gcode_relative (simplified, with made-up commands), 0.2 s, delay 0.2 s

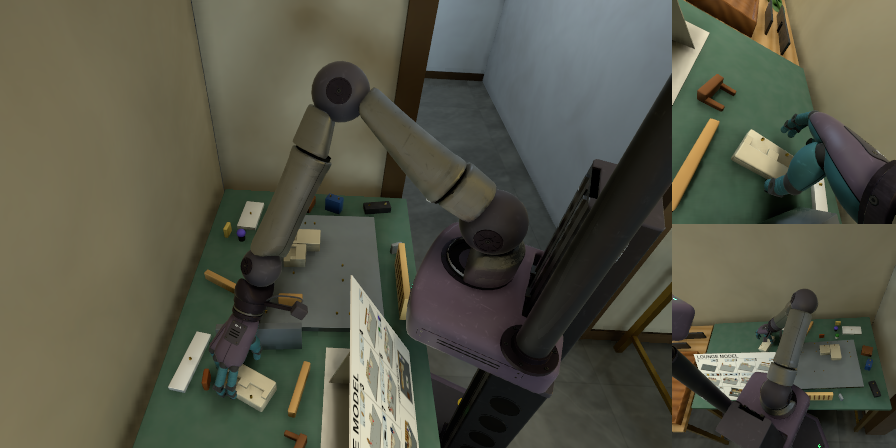R 409 321 66, -1 0 -100, 1 100 0, 77, tips 15 1 124, 24 93 125, 7 93 125, -10 40 66, -21 39 60. Base. Camera 74 635 889, 31 -66 -68, -89 -46 4

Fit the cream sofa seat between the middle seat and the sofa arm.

G91 G1 X0.6 Y-0.8 Z-15.4 A0.0 B0.0 C0.0 S68.8
M100 (thumb) 0.0 -0.3 0.0
M100 (index) 0.0 1.0 0.0
M100 (middle) 0.0 1.0 0.0
